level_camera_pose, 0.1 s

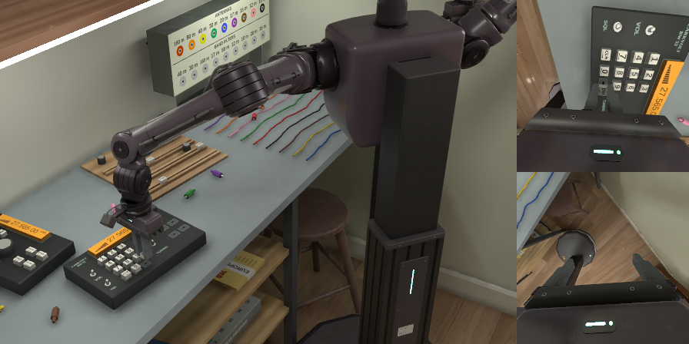R 586 708 1843, 0 100 0, 95 0 31, 110. L -294 958 1183, 0 100 0, -77 0 64, 15. Base. Camera 1038, -1 53 85, 100 3 0
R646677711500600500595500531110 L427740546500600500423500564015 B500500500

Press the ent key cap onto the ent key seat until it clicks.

L426740546500600500423500564000
